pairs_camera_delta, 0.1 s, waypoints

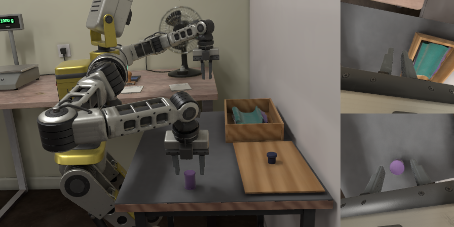R 53 154 975, 10 81 57, 99 -2 -14, 56. L 160 -162 1547, 7 95 29, 99 -2 -14, 18. Base. Camera 491, -7 -95 -29

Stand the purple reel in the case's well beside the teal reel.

R: position x=+1 y=+22 z=+7 rotation rx=-0.5 ry=+0.2 rz=+0.0 | L: position x=+0 y=-1 z=+0 | base forward=+0 left=+0 turn_left=+0.0
